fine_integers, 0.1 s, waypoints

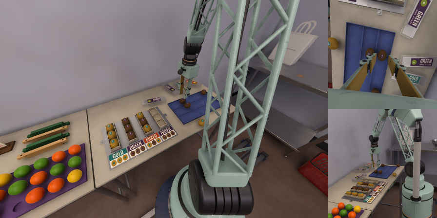R 563 -303 962, 0 2 -100, 100 3 0, 48. Base. Head -30 46. Camera 50 169 1493, 60 -35 -72, -50 -87 0
56251,-30337,96220,-21774,-22464,-162,4830,0,0,0,-5219,8036

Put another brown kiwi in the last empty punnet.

56326,-30610,95520,-22060,-22364,67,4830,2,1,1,-5161,8049
